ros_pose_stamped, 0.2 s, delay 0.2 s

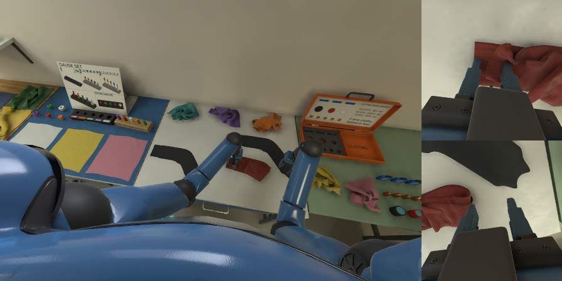R 465 -309 901, 9 0 -100, -26 -97 -2, 49. L 488 -43 817, 0 -7 -100, -5 -100 7, 35. Base. Head 10 58. Camera 98 12 1644, 52 9 -85, 17 -98 0
right_pose: {position: {x: 0.4652, y: -0.3088, z: 0.9012}, orientation: {x: -0.990, y: 0.131, z: -0.043, w: 0.007}}
right_gripper: {position: 0.0492}
left_pose: {position: {x: 0.4884, y: -0.0428, z: 0.8169}, orientation: {x: 0.999, y: -0.027, z: 0.000, w: 0.035}}
left_gripper: {position: 0.0353}
base: {forward: 0.0000, left: 0.0000, turn_left: 0.000}
head: {pan: 0.174, tilt: 1.013}

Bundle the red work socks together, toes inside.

right_pose: {position: {x: 0.4654, y: -0.3088, z: 0.9012}, orientation: {x: -0.990, y: 0.131, z: -0.043, w: 0.007}}
left_pose: {position: {x: 0.4878, y: -0.0423, z: 0.8151}, orientation: {x: 0.999, y: -0.027, z: 0.000, w: 0.035}}
left_gripper: {position: 0.0273}
base: {forward: 0.0000, left: 0.0002, turn_left: 0.000}
head: {pan: 0.176, tilt: 1.013}
